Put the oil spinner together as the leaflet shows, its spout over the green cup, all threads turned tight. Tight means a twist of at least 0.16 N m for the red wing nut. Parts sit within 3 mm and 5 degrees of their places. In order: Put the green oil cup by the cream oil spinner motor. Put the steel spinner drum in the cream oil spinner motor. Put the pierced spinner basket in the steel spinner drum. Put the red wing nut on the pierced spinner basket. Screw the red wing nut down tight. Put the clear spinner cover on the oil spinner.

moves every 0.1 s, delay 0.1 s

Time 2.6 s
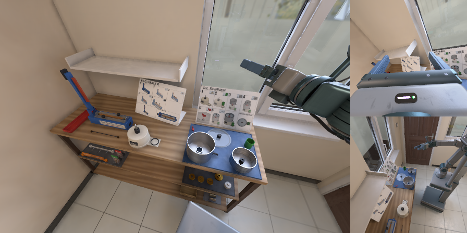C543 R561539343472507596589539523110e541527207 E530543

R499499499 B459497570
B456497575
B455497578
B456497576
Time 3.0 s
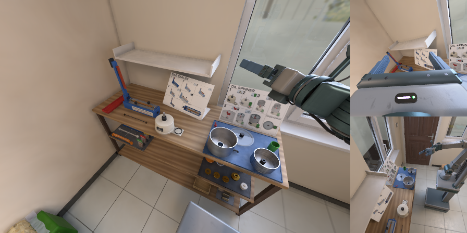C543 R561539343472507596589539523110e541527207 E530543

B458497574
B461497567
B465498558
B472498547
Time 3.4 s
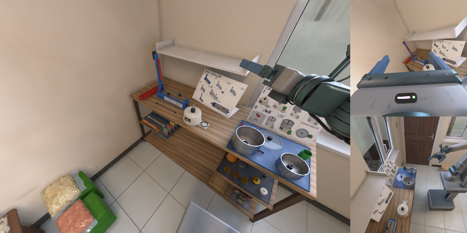C543 R561539343472507596589539523110e541527207 E530543

B479499535
R502501501 B487499522
B496499508
R502500501 B507499504
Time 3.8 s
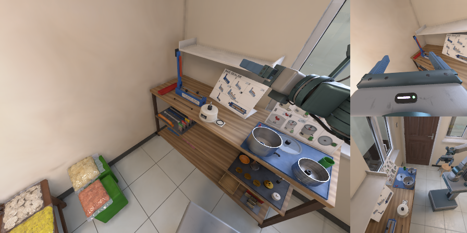C543 R561539343472507596589539523110e541527207 E530543

B520500508
B533500517
B545501524
B554501528
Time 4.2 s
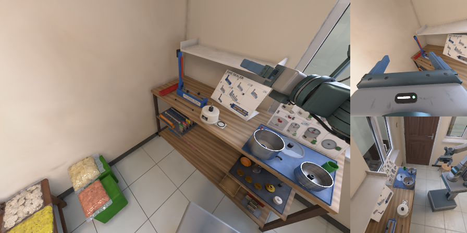C543 R562539343472507596589539523110e541527207 E530543

B561502531
B565502531
B565502531
B563502529
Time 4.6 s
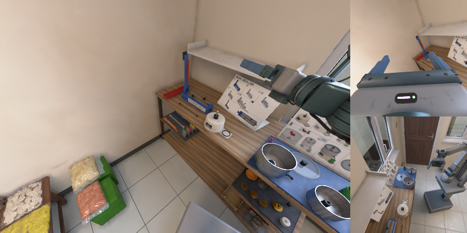C543 R561539343472507596589539523110e541527207 E530543

B558502527
B550501523
B540501517
B528501512
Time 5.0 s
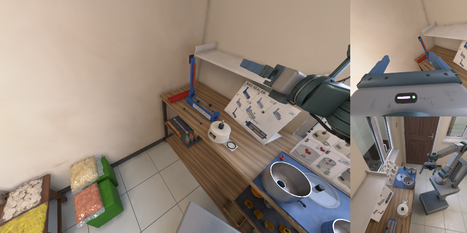C543 R561539343472507596589539523110e540527206 E530543

B515500507
hold
hold
hold
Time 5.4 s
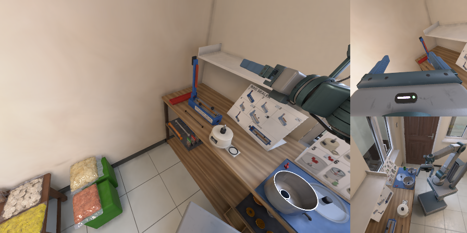C543 R561539343472507596589539523110e541527207 E530543

hold
hold
hold
E497500
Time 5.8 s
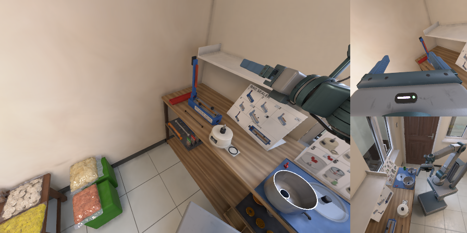C543 R561539343472507596589539523110e541527207 E530543

E482500
E453500
E419500
E388500
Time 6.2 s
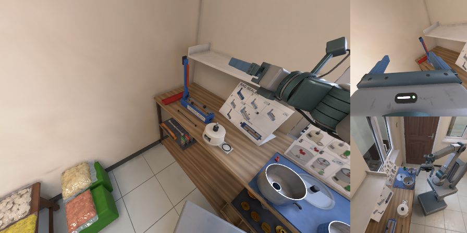C543 R549539348462507592586539532110e543527211 E524543

E366500
E356500
E360500
E377500
